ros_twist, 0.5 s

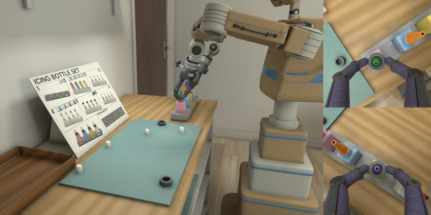R 468 -75 114, 47 27 -84, 49 -87 0, 32, tips 0 -24 146, 0 24 147. L 467 103 115, 29 -18 -94, -51 -86 0, 33, tips 0 24 146, 0 -25 147. Base. Camera 229 1233 425, 27 -91 -30, -96 -28 0

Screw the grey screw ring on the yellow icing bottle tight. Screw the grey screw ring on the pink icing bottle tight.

right_twist: {linear: {x: 0.005, y: -0.001, z: -0.002}, angular: {x: -0.30, y: 0.51, z: -0.01}}
right_gripper: {position: 0.046}
right_thumb: {thumb_x: 0.000, thumb_y: -0.013, thumb_z: 0.000}
right_index: {index_x: 0.000, index_y: 0.014, index_z: 0.000}
left_twist: {linear: {x: 0.003, y: -0.001, z: -0.003}, angular: {x: 0.25, y: 0.50, z: 0.20}}
left_gripper: {position: 0.048}
left_thumb: {thumb_x: 0.000, thumb_y: 0.016, thumb_z: 0.000}
left_index: {index_x: 0.000, index_y: -0.013, index_z: 0.000}
cmd_vel: {linear: {x: 0.000, y: 0.000}, angular: {z: 0.000}}
